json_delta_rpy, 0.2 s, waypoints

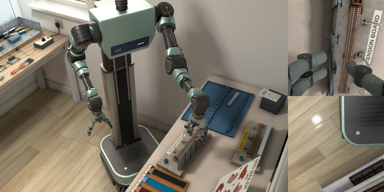R 99 -241 670, 0 0 -100, -1 100 0, 126, tips 0 -75 146, 12 74 147, -12 74 147. L 629 99 930, -8 -2 -100, -87 -48 8, 24, tips 0 21 145, 12 -20 146, -12 -20 147. Base. Camera 1540 -603 2139, -70 33 -64, 46 89 -4

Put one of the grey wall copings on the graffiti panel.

{"right": {"position": {"x": 0.0, "y": 0.5, "z": 0.2}, "rotation": {"roll": 0.0, "pitch": -0.2, "yaw": -0.5}}, "left": {"position": {"x": -0.2, "y": -0.4, "z": 2.3}, "rotation": {"roll": 0.0, "pitch": 0.1, "yaw": 0.0}, "thumb": {"thumb_x": 0.0, "thumb_y": 0.3, "thumb_z": 0.0}, "index": {"index_x": 0.0, "index_y": -0.4, "index_z": -0.1}, "middle": {"middle_x": 0.0, "middle_y": -0.2, "middle_z": 0.0}}, "base": {"forward": 0.2, "left": -0.8, "turn_left": 0.0}}
